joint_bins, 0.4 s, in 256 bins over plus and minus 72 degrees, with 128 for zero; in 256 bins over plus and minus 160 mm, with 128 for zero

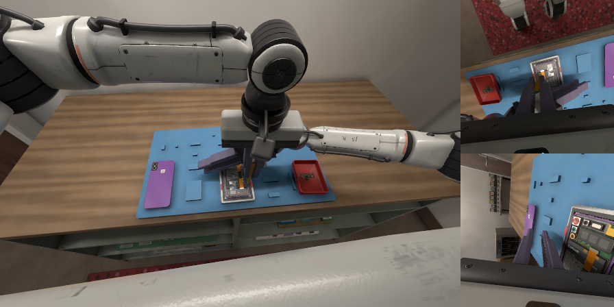R joints 61 46 -89 105 -57 27 -157, 415 28 56, 5 90 -44, -2 -44 -90, 20. L joints 98 -1 -91 96 98 -88 -91, 339 -86 135, 0 0 -100, 14 99 0, 10. Torso joints 394. Base. Head -8 54. Camera 142 -10 493, 58 -8 -81, -13 -99 0

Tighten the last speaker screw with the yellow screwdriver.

128 128 128 128 128 128 127 40 131 128 125 128 131 132 218 0 129 128 128 128 128 128
